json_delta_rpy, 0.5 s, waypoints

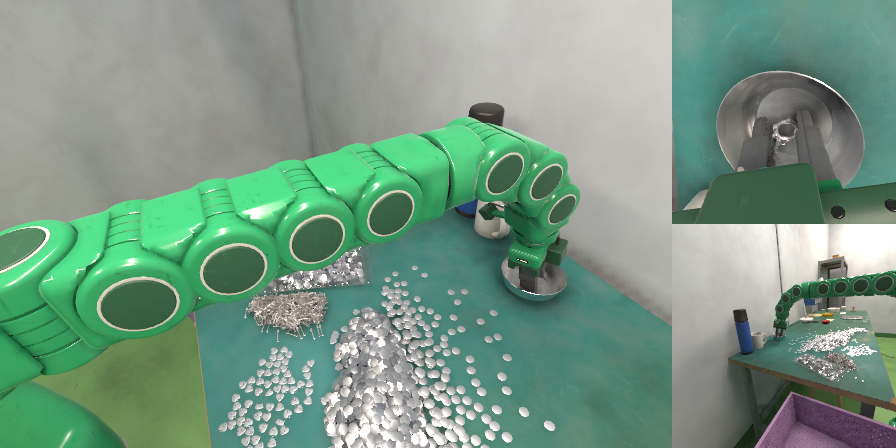R 688 682 27, 18 19 -96, -34 -91 -24, 23. Camera 565 121 549, -35 72 -60, 92 37 -10

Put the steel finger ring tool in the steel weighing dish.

{"arm": {"position": {"x": -0.4, "y": -0.8, "z": 3.5}, "grip": 0.36}}
